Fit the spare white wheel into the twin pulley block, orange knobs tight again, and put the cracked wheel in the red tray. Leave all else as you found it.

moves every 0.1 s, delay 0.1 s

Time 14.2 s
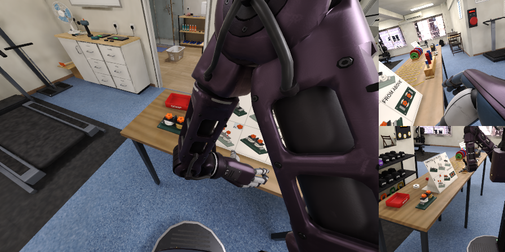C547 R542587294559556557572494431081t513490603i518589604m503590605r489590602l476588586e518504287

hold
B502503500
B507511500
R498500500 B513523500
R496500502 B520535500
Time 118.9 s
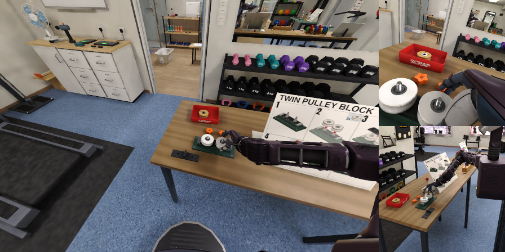C547 R537619336457588522529491595067t512500605i520579605m505579605r492533554l482533549e604558274

R499486499l500500501
R499478500501499499500r500501501
R499473500501498498500
R497474499502495496500t500511500i500488500m500488500
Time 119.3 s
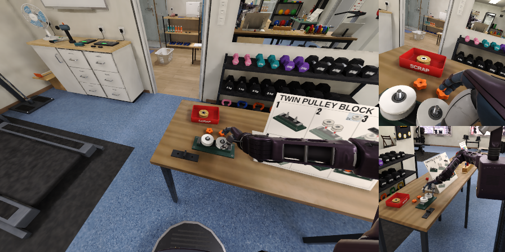C547 R537612336458588522528490595067t512500605i520579605m505579605r492534555l482533550e605554273

R492479498503490492500
R486486496505486489500t500510500i500488500m500488500
R480492495506484488500t500509500i500493500m500493500
R478496493506484488500t500509500i500495500m500495500
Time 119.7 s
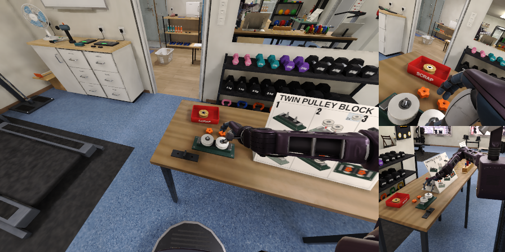C547 R533605334466592521510481598042t513511605i520566605m505566606r492534555l482533550e604549275

R477497493505485488500t500502500i500495500m500495500
R476498493505485488500t500503500
R475498493506484488500t500503499m500497499l501500499e490500514
R475499492506484488500t501509498i499496499m500496498r500500498l501500498e489502514
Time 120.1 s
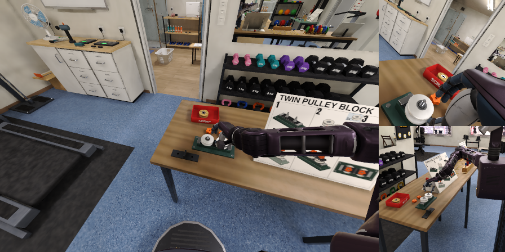C547 R524605332477595522485474595032t513517605i520561605m505561605r492534555l482533550e599548281

R476499492505485488500t500501500i499500500m500499500r499500500l501500500e485499516
R475499492505485488500r500500501e485492517
R475499492506484488500m500502501r500500501l500500501e482491517
R475500492506484488500t500499500i501500500
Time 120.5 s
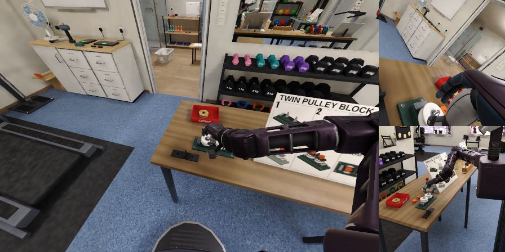C547 R515604329488596526460472587030t513518605i519561605m505560605r492534556l483533550e593546288

R475500492505484488500e481496516
R475501492505484488500e483500515
R476501492506485488500
R477502492506485488500
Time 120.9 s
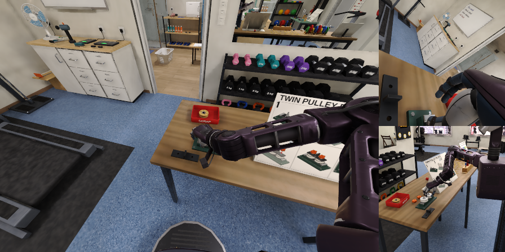C547 R506605326498595532438474574030t513518604i520560605m505561605r492534555l482533550e585545294

R477503492505484488500
R479504493505484488500
R482506493506484488500e482501510
R485510494506485488500e486507509
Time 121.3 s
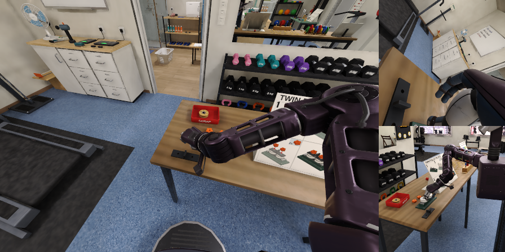C547 R498606324506591540419481556030t513518604i520560605m505561605r492534555l482533550e576542299

R487512494505484488500e486507508
R489514496505484488500e488508507
R491517496505484488500e491512506
R494518497505486489500e495518504
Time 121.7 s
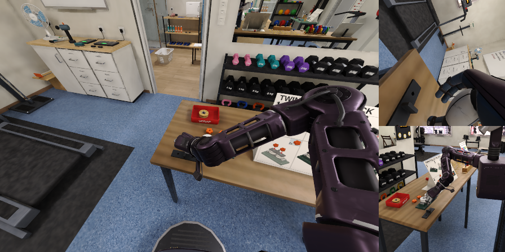C547 R494612322512587549407493536030t513518604i520560605m505561605r492534555l482533550e571546302

R497516498505488491500e497516502
R498512498503492494500
R499506499501496497500
hold
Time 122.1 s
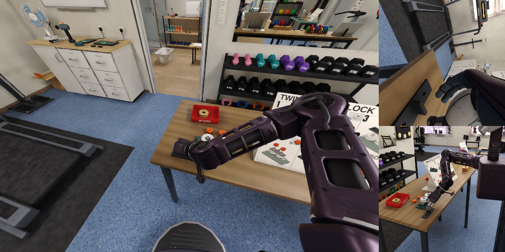C547 R493616322513583554403500524030t513518604i520560605m505561605r492534555l482533550e570550303

hold
hold
R499505501501499500500
R499511503501497500500e505515499
R500516504500497500500e506522497
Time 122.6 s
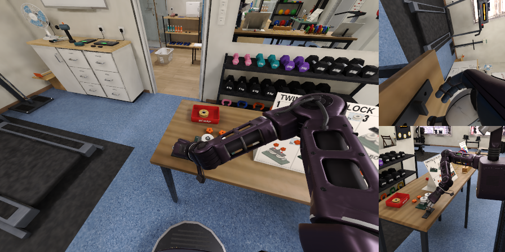C547 R493619323513583555402500522030t513518604i520560605m505561605r492534555l482533550e570552303

R500517504t500504500i500496500m500495500e507522497
R500516503500499500500t500506499i499497499m500497499e503517498
R500513503t500504500i500497500m500496500e502514498
Rt500507499i499497500m500497499l500500499e502510498
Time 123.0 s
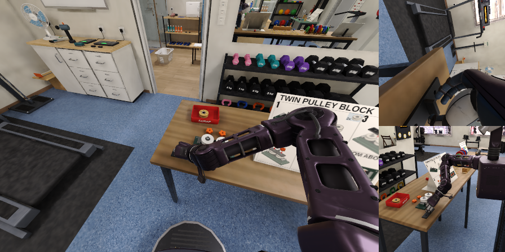C547 R494625324511583555402500520022t513523604i520557605m505557605r492534555l482533550e572560302

R499503500t500500501i500499501m500499501l500501500
Rt500506498i499497499m500497499r500500499l500500499
Rt500502500i500495500m500496500r500500501l500500501
Rt500503500m500495500r500500501
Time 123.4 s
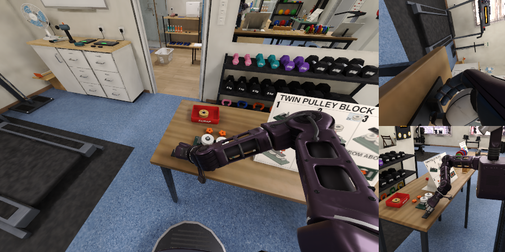C547 R494626325511583555402500520014t513527603i519554605m505554604r492534555l482533550e572561302

hold
Rt500502501i500495500m500496501
Rt500503500i500495500m500495500r500500499
Rt500504500i500495500m500495500l500500499
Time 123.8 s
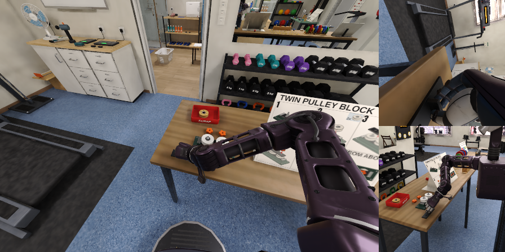C547 R494626324511583555402500520008t513529604i520549606m505549606r492534556l482533551e572561302

Rt500504500i500500499m500494500
Rt500504499i500497499m500498499
Rt501512495i499493497m499495496r500500498l501500498
Rt502520491i498489496m499491494
Rt502521491i497489496m499490494r500500497l501500498
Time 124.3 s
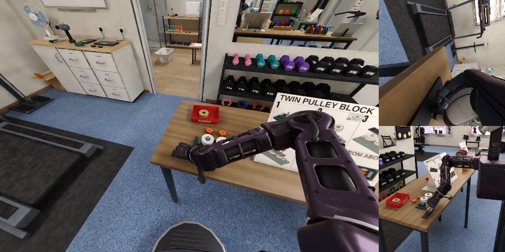C547 R494626324511583555402500520004t513531604i520547605m505547605r492534554l482533549e572561301

Rm499490495l501500498
Rr500500498
Rr500500498l500500498
Rr500500498l500500498
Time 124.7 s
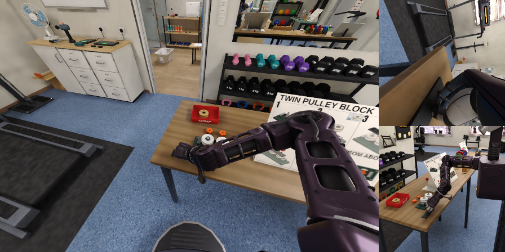C547 R494626324511583555402500520003t512531604i519547605m504546605r492533551l483533546e572561301

hold
R499494499i499489495r500500498l500500498
R499486499
R499474500
R499463499i498490496r500501499l500501499
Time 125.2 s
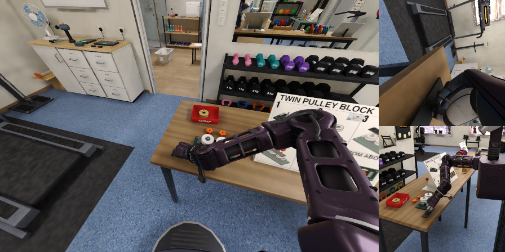C547 R494623324511583555402500521003t513531604i520547605m504546605r492533549l482533544e573557301

R503457501
R511455503
R524463508499500500500
R539477513i498489495r499501499l500501499
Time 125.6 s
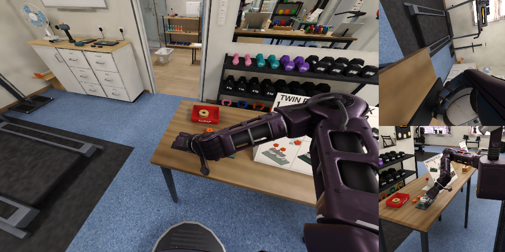C547 R497606326511583555402500520003t513531604i519547605m504546605r492534548l482534543e579542297

R549491517
R552498519
R550500518500500500500e529490470
R545501516e522489474
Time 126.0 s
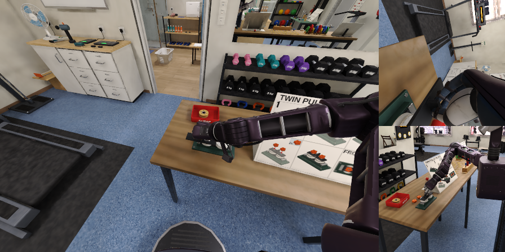C547 R516603333511583554402500520003t513531604i519547605m504546605r491535547l482535543e593538285

R532504511500500500500e515493482
R518509506e506502493
R506509501
R500505500
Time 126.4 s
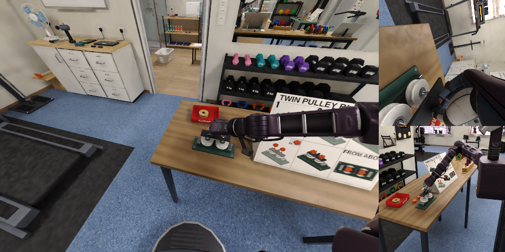C547 R528606337510584554402499520003t513531604i519547605m504546605r491535547l482535543e597537281

hold
hold
hold
hold
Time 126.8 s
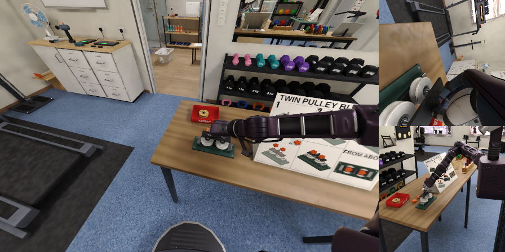C547 R528606337511584554402500520003t513531604i519547605m504546605r491535547l482535543e597538281

hold
R498500498498500500500t501520491i499489496r500501499
R497501497496500501500
R498502498
R499503499
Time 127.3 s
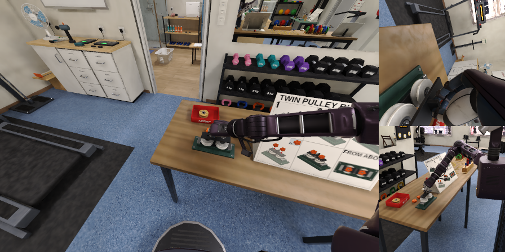C547 R528607337510586551402499520003t512531604i520547605m504547605r491536547l482535542e596536282

R499505499
R499505499
R499505499
R499504499
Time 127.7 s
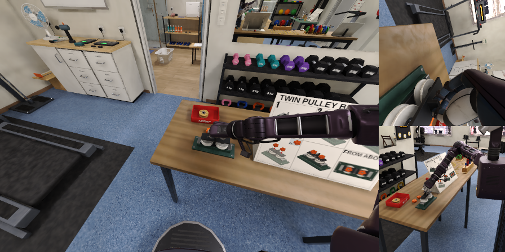C547 R528610337510586551402499520003t512531604i521547605m504547605r491536547l482535542e596539282

R499504499
R499504498
R499503498
hold
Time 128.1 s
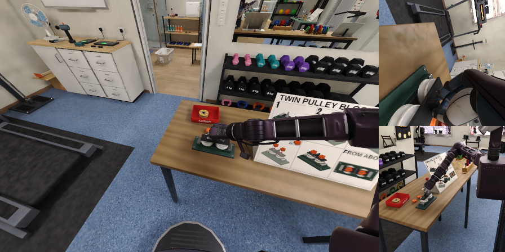C547 R528612336510586551402499520003t512531604i521547605m504546605r491536547l482535542e596541282

hold
R498500499t501515494i498491497m500493497
Rt500505498i499497499m500498499
Rt500499500i500501500m500501500
Rt500497500i500504500m500504500
Rt500496500i500506500m500506500
Rt500490500i500512500m500511500r500499503l501498502
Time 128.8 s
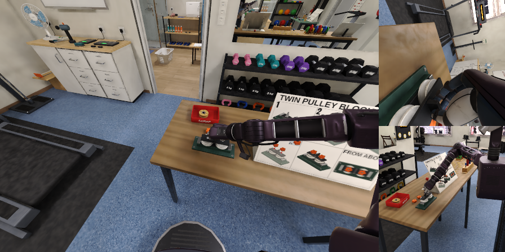C547 R528612337510586551402499520008t512528604i521549605m504549605r491536547l482535542e596541282

Ri500510500l500499504
Rt500494500i500506500m501506500r500498506
Rr500499503l500499505
Rt501500500
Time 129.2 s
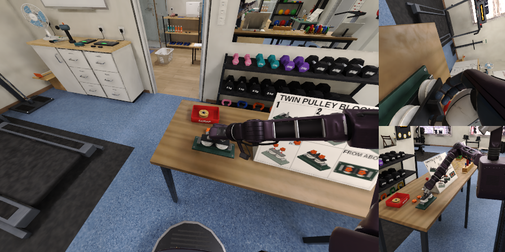C547 R528612336510586551402499520027t512519604i520559605m505558605r492534551l482534546e596541282

Rr500500502l501499503
hold
R499498500
R499491500r500500502
R499484500t500494500i499506500m500507500
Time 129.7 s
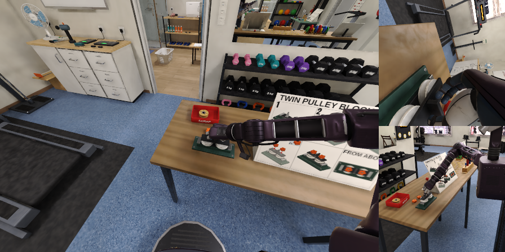C547 R528611337510586551402499520027t513520604i520559605m505559605r492534554l482532550e596540282

R500479500498505502500t500490500i499510500m500511500
R501480502496511504500
R504485507495515505500
R507491512495516505500
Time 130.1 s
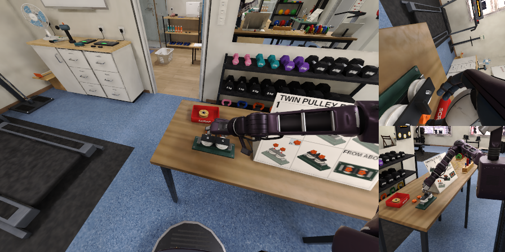C547 R528604337511588547404497529045t513511604i520568606m505569605r492534555l482532550e596535281

R509495515494517506500
R510497517494517506500
R510498517494517506500
R510498517495517505500
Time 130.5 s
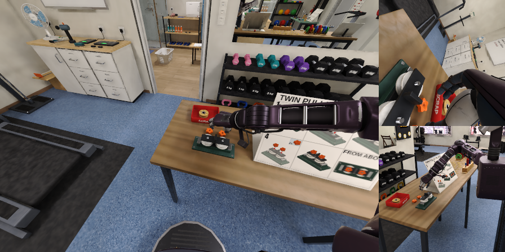C547 R532602343513592536414492551047t513510604i520569605m505569605r492534555l482532550e596536281

R511499516495518505500
R511499516495517506500
R511500516495517506500
R511502516494517506500
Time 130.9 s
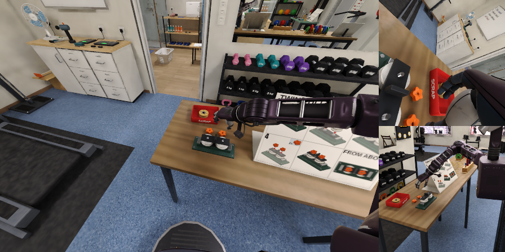C547 R537602350513596525430491571047t513510604i520569605m505569605r492534555l482532550e595537283

R509504515494517505500e494501507
R508506513495517505500e494502507
R506509509495517505500
R504512506495517506500
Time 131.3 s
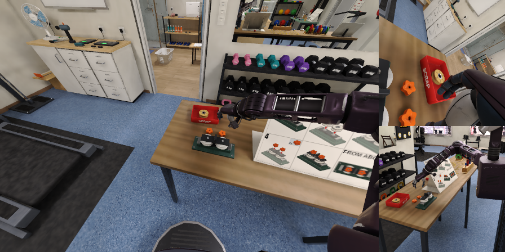C547 R541604355510598515449493586047t513510604i520569605m505569605r492534555l482532550e593538286

R502515504495517506500
R501518502495517506500
R500519501494517506500
R500520500495516505500
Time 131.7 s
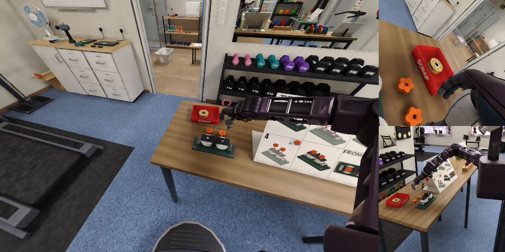C547 R542611357504600505472496596047t513510604i520569605m505569605r492534555l482532550e591543288

R499520499497511503500
R499518499498505502500
R499511499
R499503499500500500500
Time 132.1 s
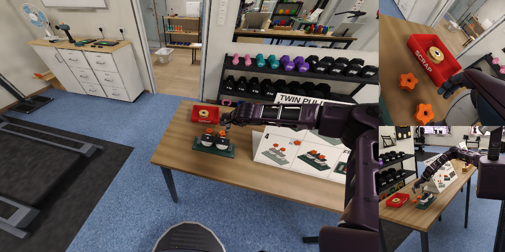C547 R542619357499600500485500599047t513510604i520569605m505569605r492534555l482532550e590548290

hold
R499499499
hold
R499502499
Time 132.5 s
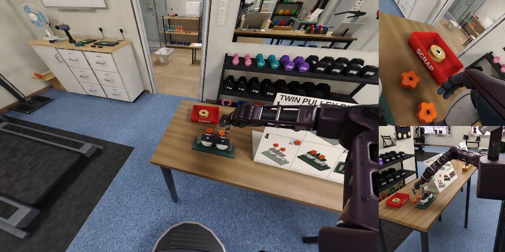C547 R542619357500600500485500599047t513510604i520569605m505569605r492534555l482532550e590548290

R498507499500501500500
R498512499t500504500i500499500m500499500
R498514499t500509500i500496500m500496500r500500499l500501499
R499514499t500504500i500499500m500499500r500500501l500501500
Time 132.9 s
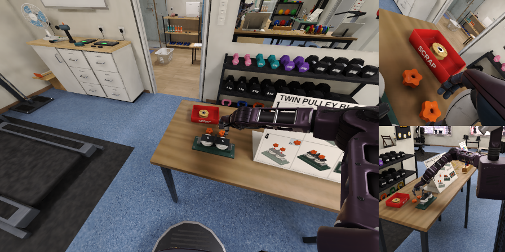C547 R542623357500600500485500599043t513513604i519568605m505568605r492534555l482532550e589550291

R499513499t500508499i500496499m500496499r500500499l500501499
R499509499t500496500i501500500m500499500r500500501l500500501
R499504499
Rm500501501
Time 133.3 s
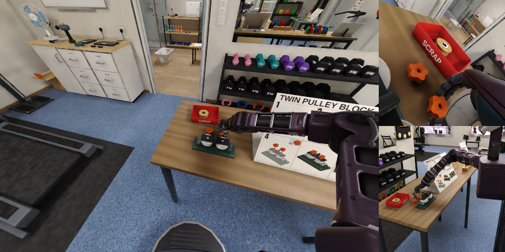C547 R542627356500600500486500599039t513514604i520566605m505566605r492534555l482533550e589553291

Ri500501500
Rt500512500i500488500m500488500
Rt500505500i499498500m500498500r500500499
Rt500504500i499496500m500496500r500500499
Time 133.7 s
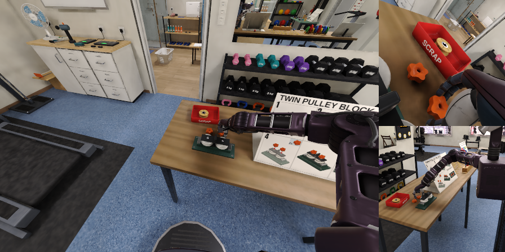C547 R542627356500600500485500599031t513517605i520561606m505561606r492534556l482533550e589553291

Rt500502499i499497499m500498499
Rt500508499i500493499m500494499l500500499
Rt501514497i500491498m500492497r500500497l501500498
Rt501516497m500492498
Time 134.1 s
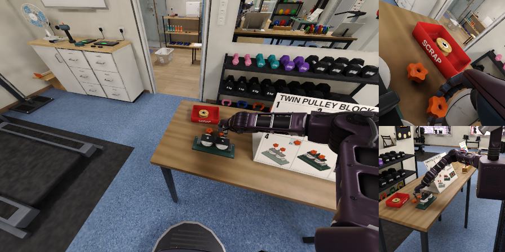C547 R542627356500600500486500599029t512518604i520559605m505560605r492534554l482533549e589553291

Ri499492499l501500498
Rt501511498i499495499m500495499r500500498l501500498
Rr500500498
Rr500500498l500500498
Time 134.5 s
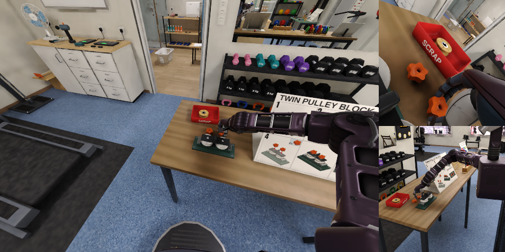C547 R542627356500600500486500599029t512518604i520559605m506560605r492534551l483533547e589553291

R499498499r500500498l500500498
R499491499
R499482499t502511498r500501498l500500498
R499470499e502480497
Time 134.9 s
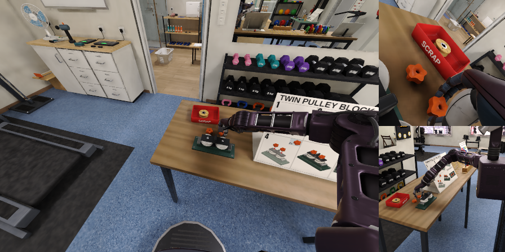C547 R542624356500600500486500599029t513518604i520559605m506560605r492534549l482533545e589551291

R499462498500498500500e504475494
R498456495500493500500e506471490
R496457488500488500500r500501499l500501499
R492469473500486500500
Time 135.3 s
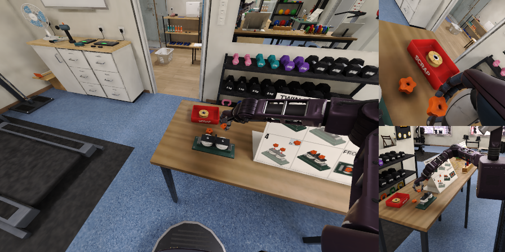C547 R541608355500600500477500597029t513518605i520559605m506560605r492535548l482533544e592540287

R489485458500485500500t501513497i499493499m499494498
R488497454500486500500t501515497m499493498r499501499l500501500
R489502460500488500500t501515496i499492498
R492508474499492500500
